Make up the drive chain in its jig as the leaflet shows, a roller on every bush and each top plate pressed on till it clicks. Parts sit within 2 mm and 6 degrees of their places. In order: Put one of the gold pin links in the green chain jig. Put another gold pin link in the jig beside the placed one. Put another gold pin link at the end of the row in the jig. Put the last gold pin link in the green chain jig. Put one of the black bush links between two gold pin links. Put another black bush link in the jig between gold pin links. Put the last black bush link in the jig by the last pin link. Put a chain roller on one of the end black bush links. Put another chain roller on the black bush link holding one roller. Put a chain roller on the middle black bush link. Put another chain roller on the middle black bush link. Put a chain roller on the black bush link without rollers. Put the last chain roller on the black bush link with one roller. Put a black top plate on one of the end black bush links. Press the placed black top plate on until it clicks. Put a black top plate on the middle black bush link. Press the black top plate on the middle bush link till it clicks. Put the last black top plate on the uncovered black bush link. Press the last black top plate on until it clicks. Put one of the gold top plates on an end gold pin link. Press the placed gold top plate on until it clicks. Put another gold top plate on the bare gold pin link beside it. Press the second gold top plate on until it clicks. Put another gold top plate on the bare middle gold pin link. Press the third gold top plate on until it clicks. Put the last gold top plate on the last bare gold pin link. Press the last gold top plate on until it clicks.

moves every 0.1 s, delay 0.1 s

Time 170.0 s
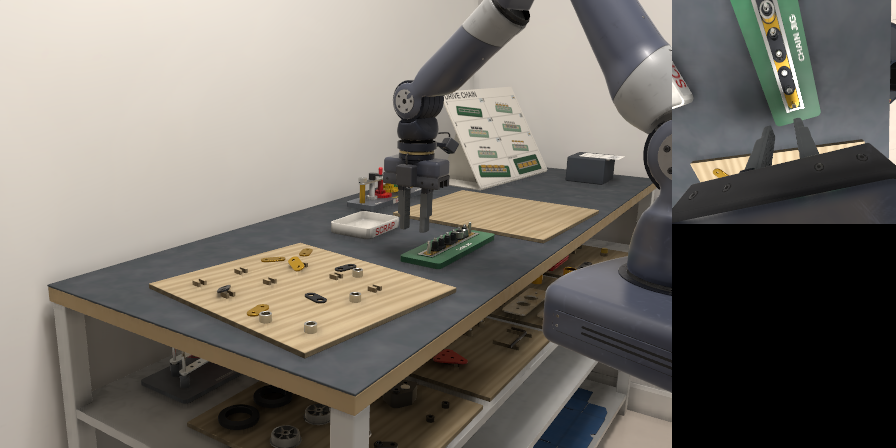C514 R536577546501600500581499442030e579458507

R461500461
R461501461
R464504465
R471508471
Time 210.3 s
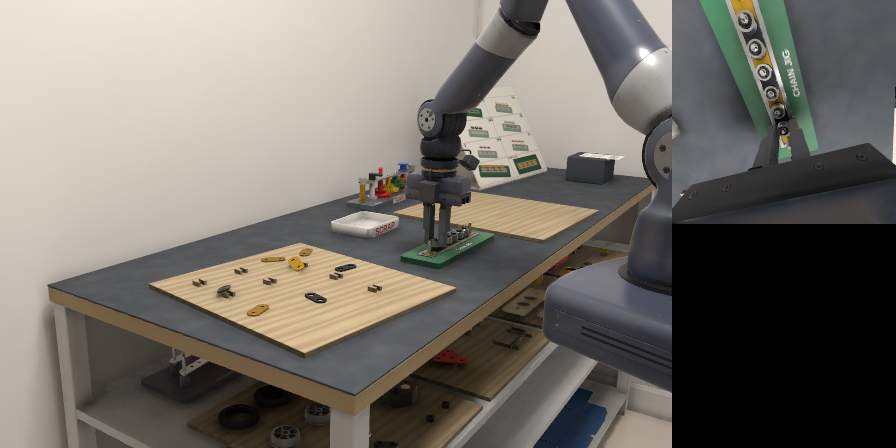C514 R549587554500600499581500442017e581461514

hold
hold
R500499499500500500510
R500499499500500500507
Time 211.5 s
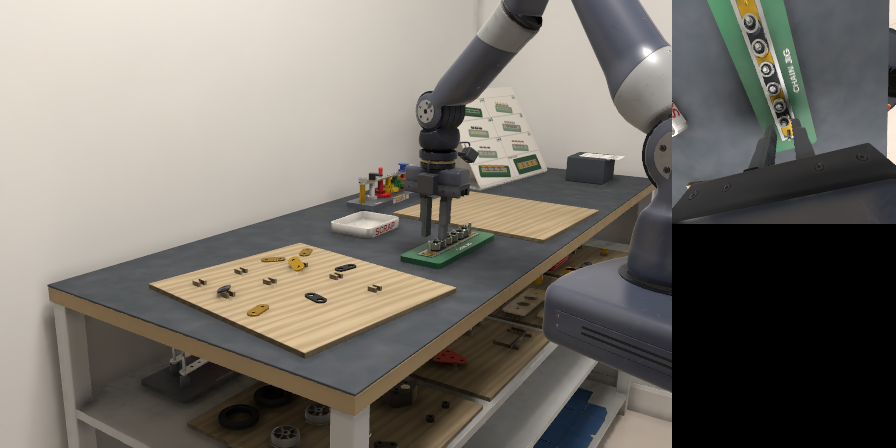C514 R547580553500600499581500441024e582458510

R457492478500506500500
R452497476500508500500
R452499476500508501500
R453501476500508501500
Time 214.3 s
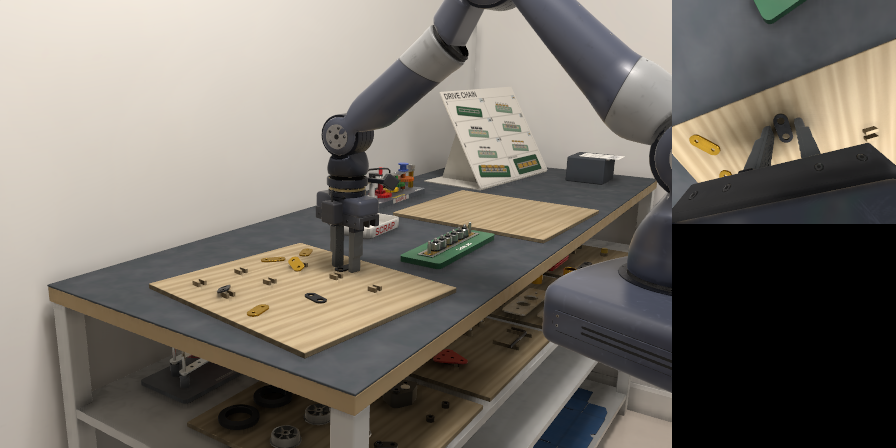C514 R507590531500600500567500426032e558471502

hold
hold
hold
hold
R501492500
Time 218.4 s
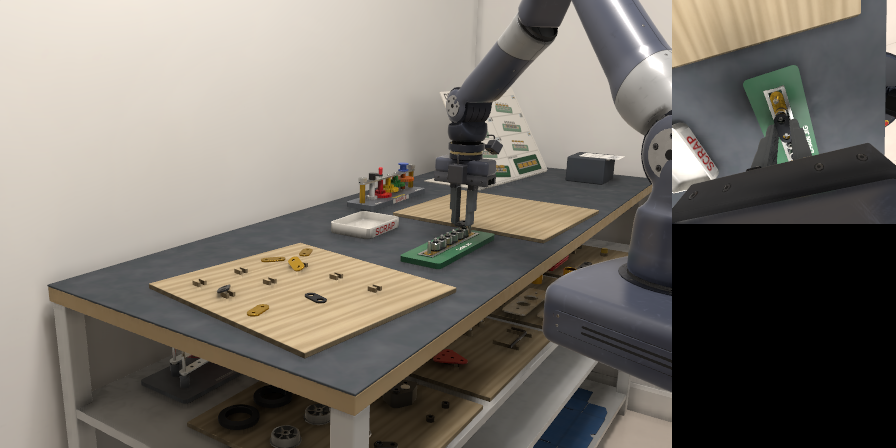C514 R565582577500600499581499442019e591464524

R500504499
R500502499
R500501499
R500501499500500500510
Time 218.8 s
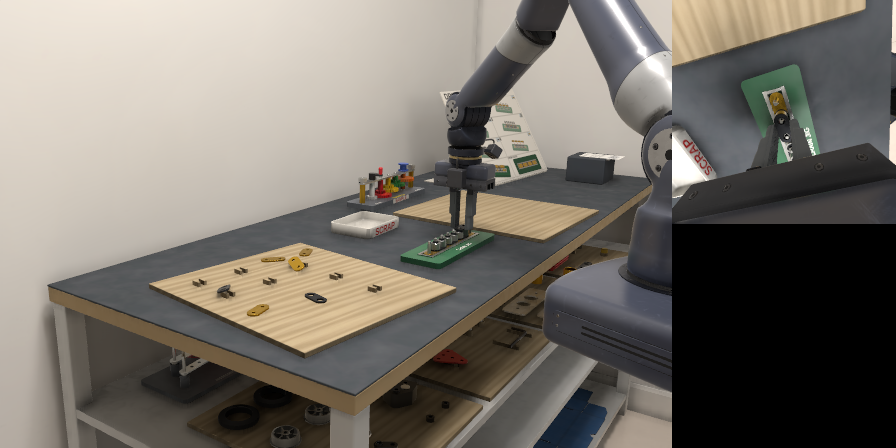C514 R565584577501600499581499442019e591465525

R501500499500500500505
hold
hold
hold
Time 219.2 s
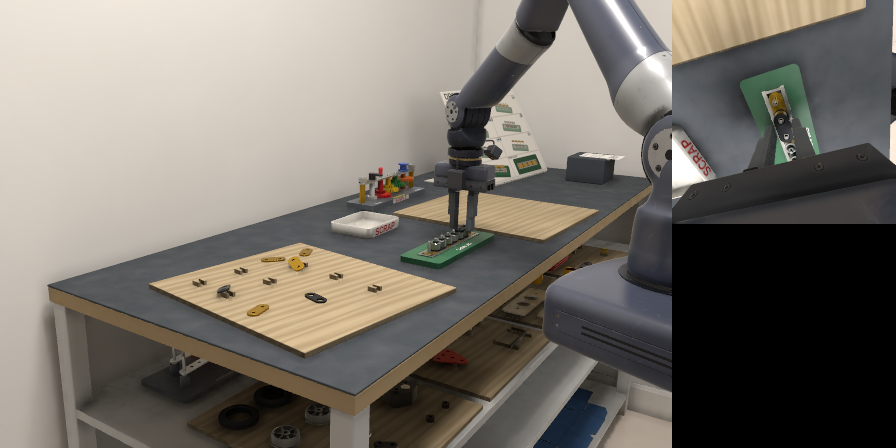C514 R565584577501600499581499442024e591465525

R501497500
R501494500
R500493500
R500495499
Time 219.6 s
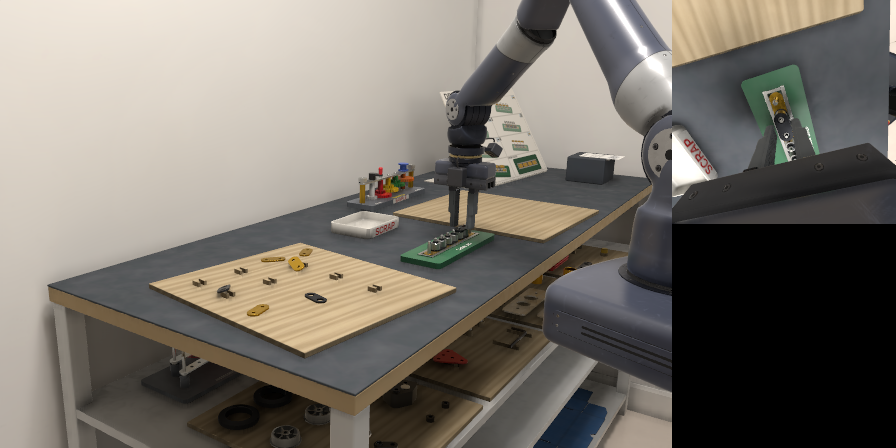C514 R565583577501600499581499442024e591465524

hold
hold
R501500500500500500488
hold
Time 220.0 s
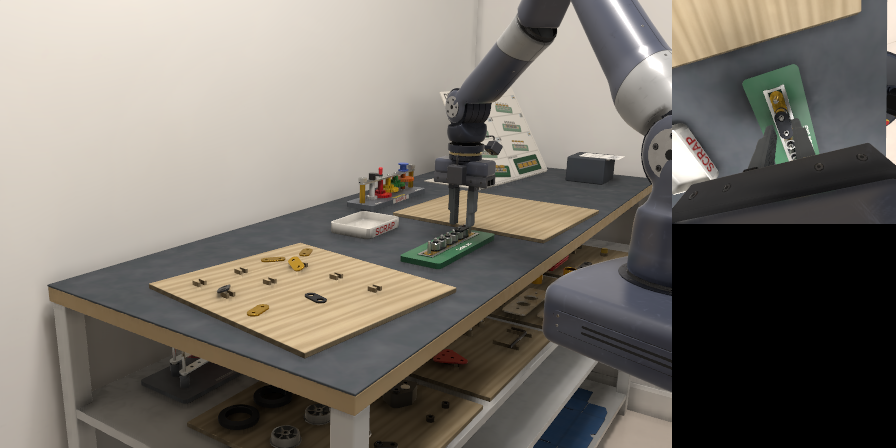C514 R565582577501600499581499442023e591464524

hold
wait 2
R501502499
R501505499
R500506499
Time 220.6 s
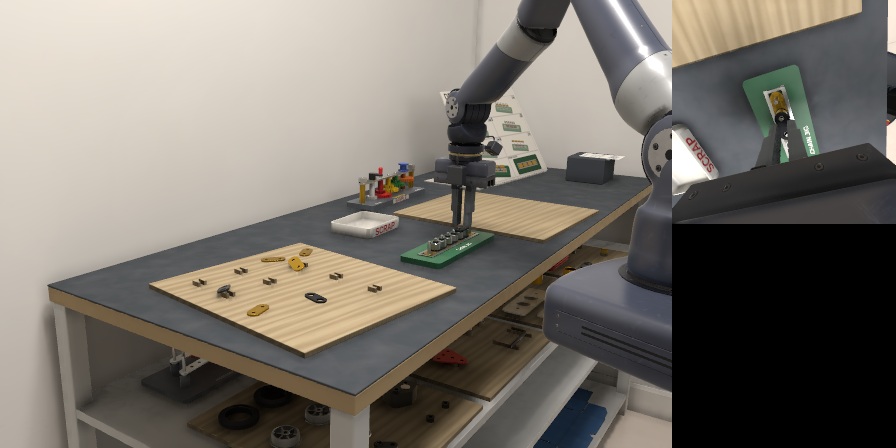C514 R565583577501600499581499441012e591464524

R500506499
R500509499
R500511499
hold
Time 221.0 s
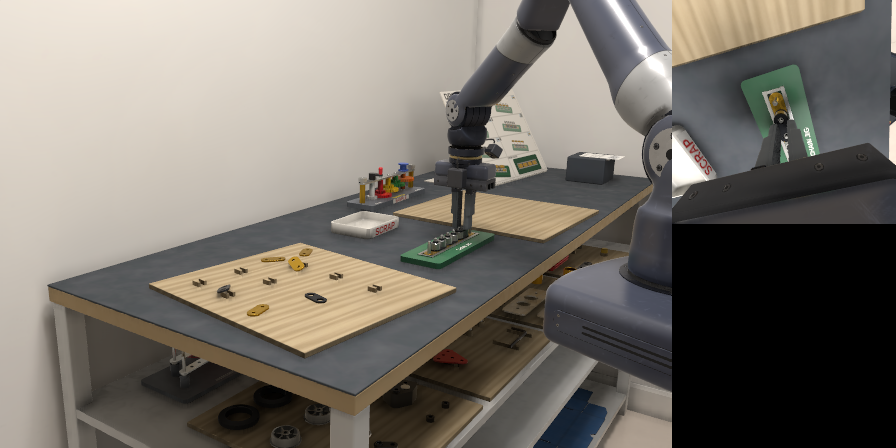C514 R565584577501600500581499442012e591465525

hold
R500504499
R500497499
R500490499
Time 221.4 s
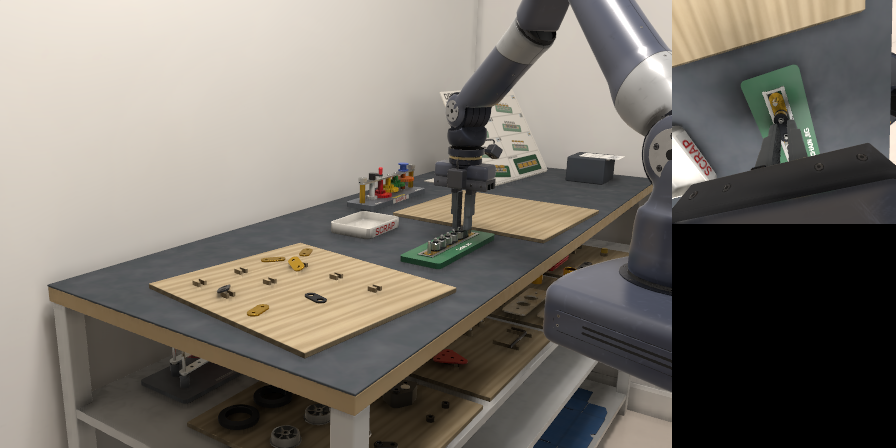C514 R565584577501600499581499441012e591465525

R500484499
R496485494
R489489487500498500520
R478492476500494500500
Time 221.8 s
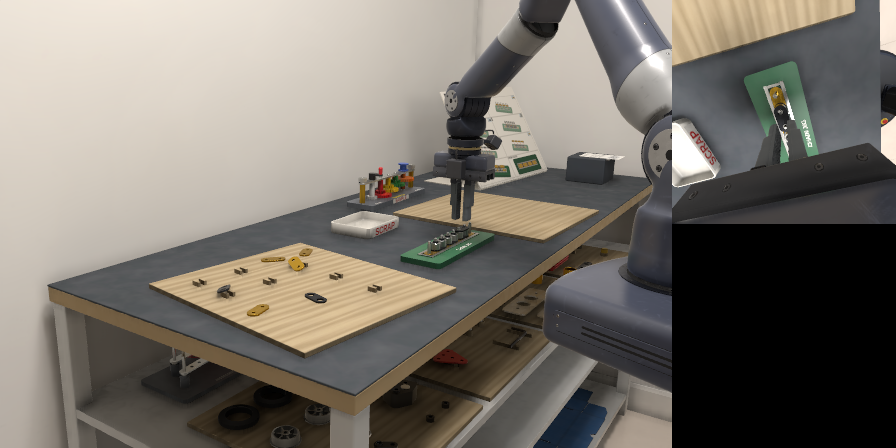C514 R564579575501600499581499442012e592462522

R470496466500490500500
R467498463500486500500
R468500463500483500500
R468500463500482501500
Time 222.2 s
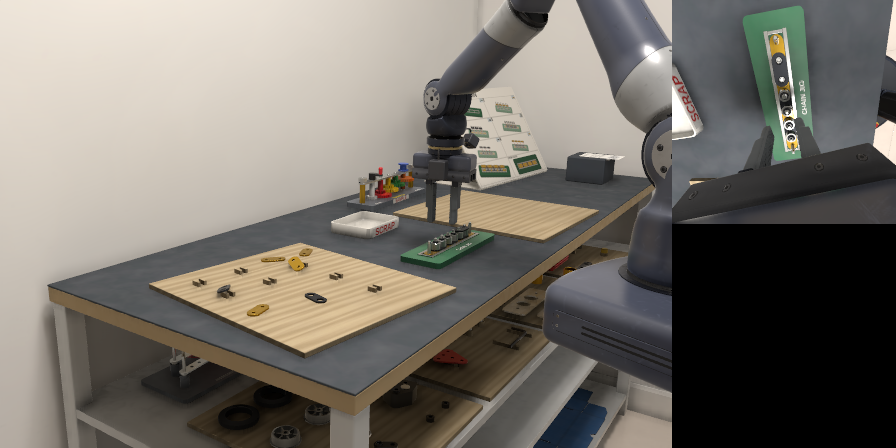C514 R551577561501600500590499457032e586459514

R468499464500482501500
R467499464500481500500
R468499464500481500500
R469500464500482501500
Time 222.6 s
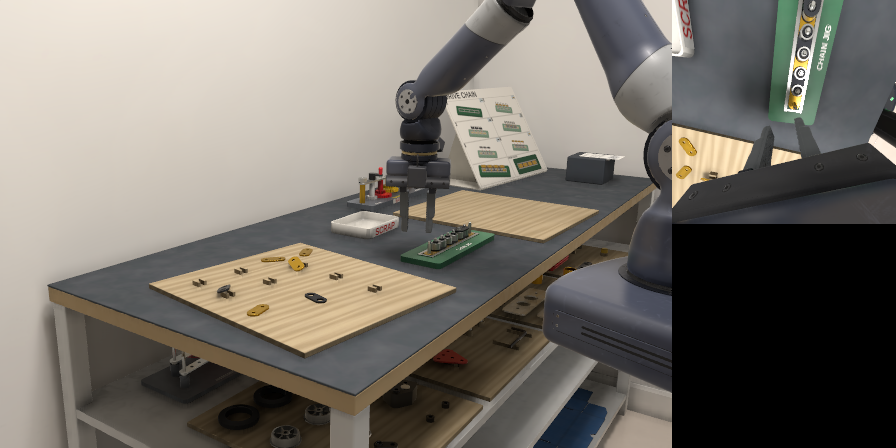C514 R538577544501600500599499484032e579457506

R468500464500482501500
R467499463499481500500
R468499464499481500500
R468500464500482501500
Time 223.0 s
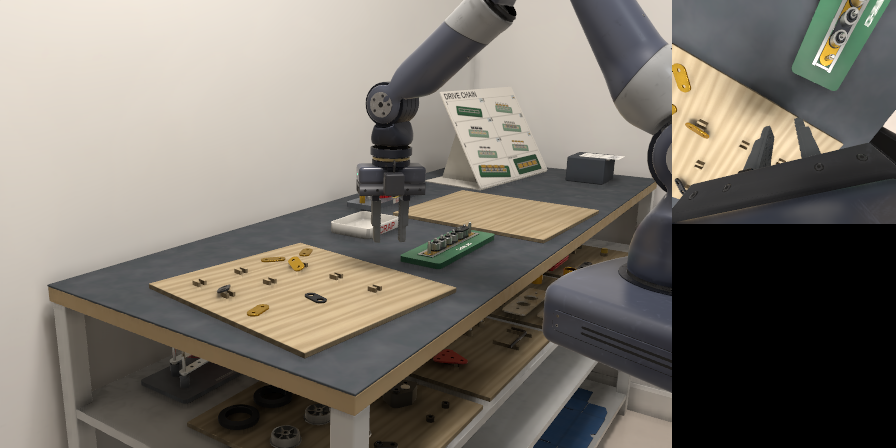C514 R524577528501600500599499512032e573457498

R469500464500482501500
R469499464500481501500
R468499464499481500500
R468500463499482500500
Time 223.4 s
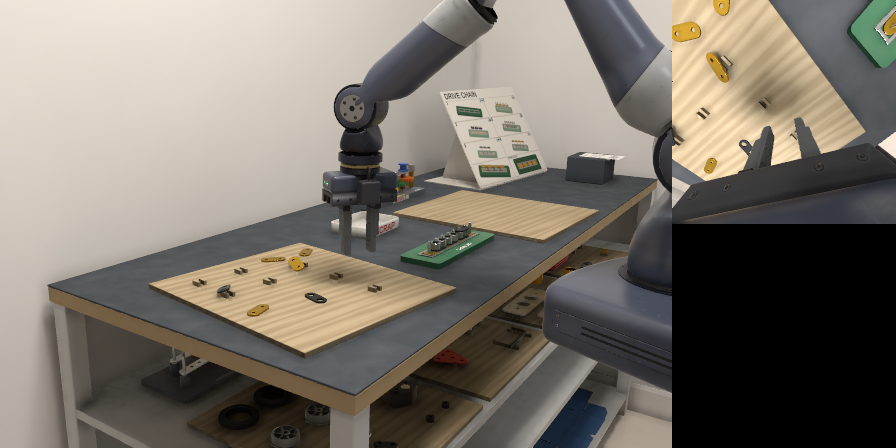C514 R510577512500600501592499540032e566459490

R468502463500484501500
R472507468500488501500
R479510475499493500500
R488511485499497500500
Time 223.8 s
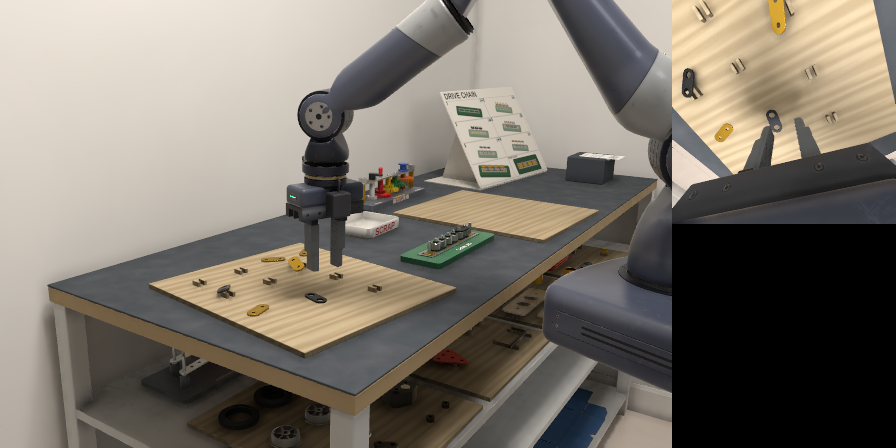C514 R497580496501600500581499559032e557464481

R495509493
R499505498500500501500
hold
hold
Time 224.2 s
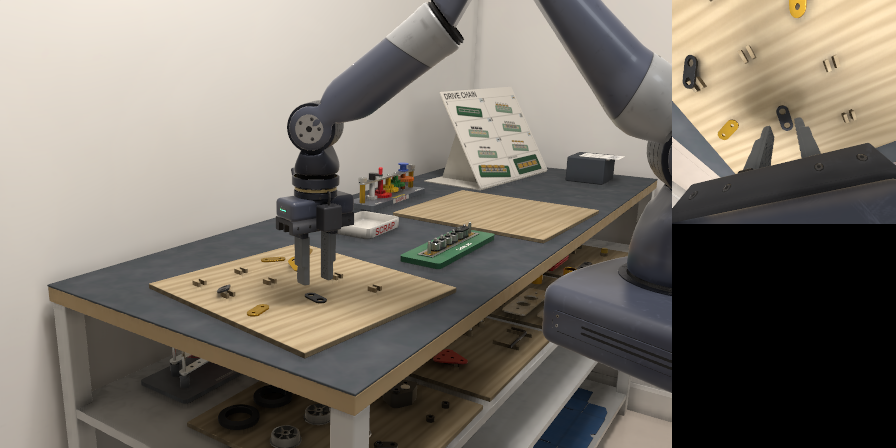C514 R495583494500600500580500559032e555466481

hold
hold
hold
R502499501
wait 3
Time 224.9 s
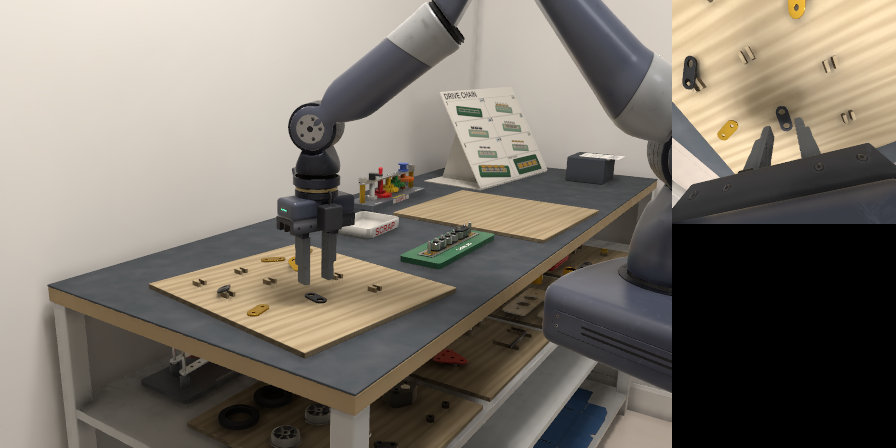C514 R495583494500600500580500559032e555466481

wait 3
R501505500
R501511501500499500500
R501514501
R501513501
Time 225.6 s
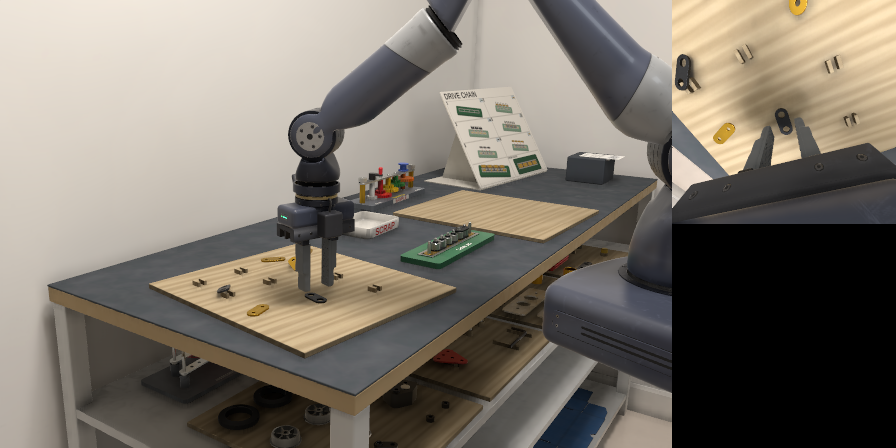C514 R495586494500600500580500560032e553467481

R501511500
R501506500
R501502500
hold
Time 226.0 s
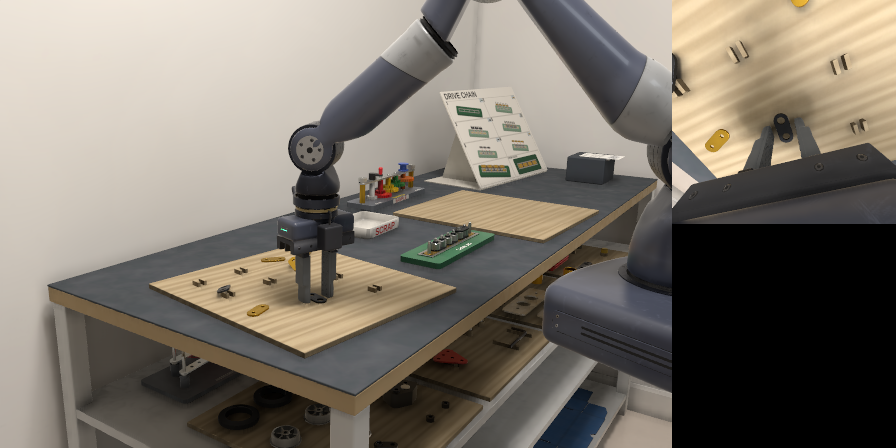C514 R495590495500600500580500560032e551470482

R501500500500500500468
hold
hold
hold
hold
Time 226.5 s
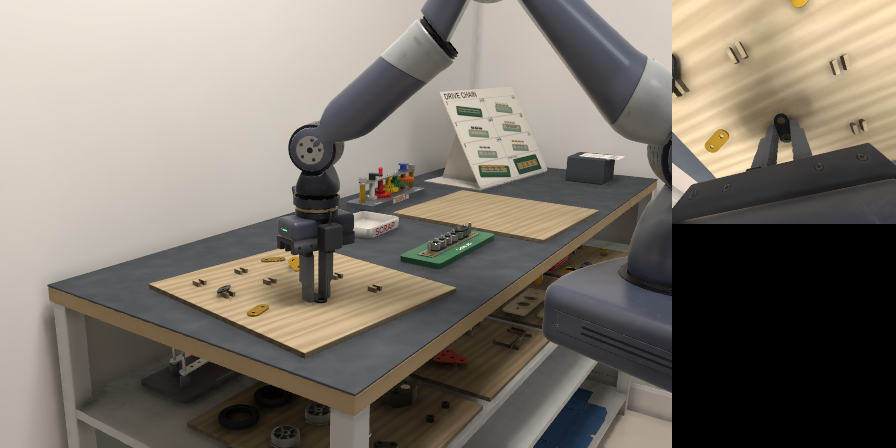C514 R495590495500600500580500560019e551470482

hold
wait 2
R501493500
R501485501
R505475505500501500500
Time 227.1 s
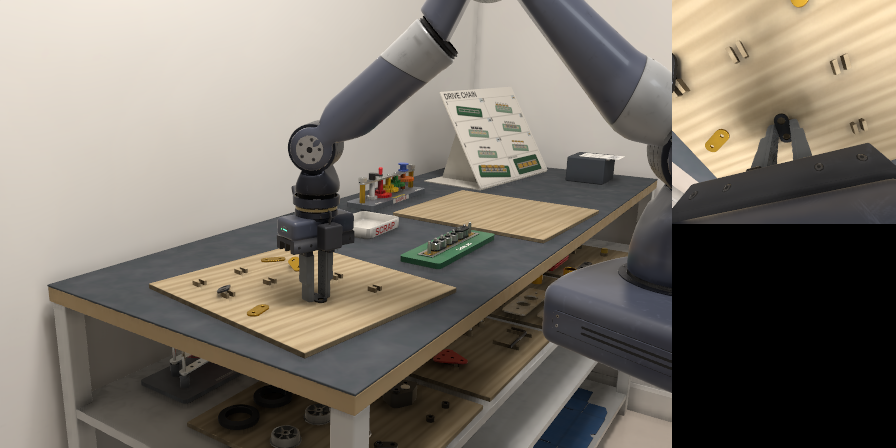C514 R495589495500600500580500560019e552469482

R510469510500503500500
R520474519500508500500
R528482528500514500500
R531491532500517500500
